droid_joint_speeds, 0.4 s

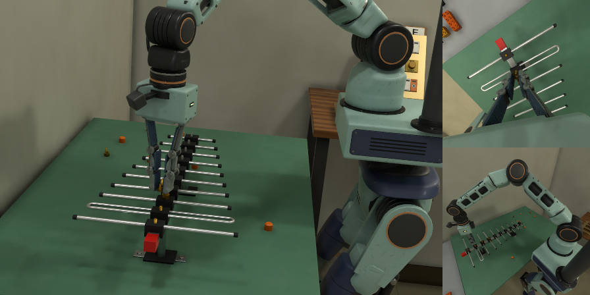R joints -21 50 37 81 -32 60 -11, 451 406 175, 1 0 -100, 97 -26 1, 13. Torso joints 397. Base. Camera 275 1578 658, 6 -94 -33, -99 -9 8

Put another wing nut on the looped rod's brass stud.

[-0.01, 0.03, -0.02, 0.03, -0.02, -0.06, 0.01, 1.00, 0.000, 0.000, 0.000, 0.000]
